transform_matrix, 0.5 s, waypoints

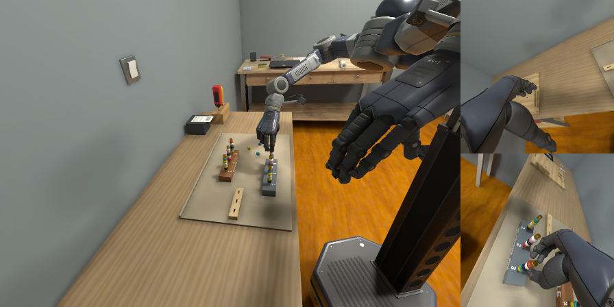R 425 -276 922, -1 0 -100, 57 82 -1, 17, tips 15 31 124, 24 63 125, 6 62 125, -10 40 66, -22 39 59. L 442 229 1207, 0 0 -100, -100 0 0, 96, tips 15 12 123, 21 -106 124, 4 -106 125, -13 -107 122, -28 -104 102. Base. Camera 669 457 1402, -9 -83 -55, -98 15 -8
right matrix: -0.820 0.573 -0.011 0.425 0.573 0.820 -0.005 -0.276 0.007 -0.011 -1.000 0.922; gripper: 0.017; thumb: 0.015 0.031 0.124; index: 0.024 0.063 0.125; middle: 0.006 0.062 0.125; ring: -0.010 0.040 0.066; little: -0.022 0.039 0.059
left matrix: 0.000 -1.000 -0.002 0.442 -1.000 0.000 0.002 0.229 -0.002 0.002 -1.000 1.207; gripper: 0.096; thumb: 0.015 0.012 0.123; index: 0.021 -0.106 0.124; middle: 0.004 -0.106 0.125; ring: -0.013 -0.107 0.122; little: -0.028 -0.104 0.102
base: 0.000 0.000 0.000

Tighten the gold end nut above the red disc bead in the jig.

right matrix: -0.934 -0.356 -0.007 0.427 -0.356 0.934 -0.007 -0.275 0.009 -0.004 -1.000 0.921; thumb: 0.014 0.030 0.124; middle: 0.006 0.061 0.125; little: -0.021 0.039 0.059
left matrix: 0.000 -1.000 -0.001 0.443 -1.000 0.000 0.002 0.229 -0.002 0.001 -1.000 1.207
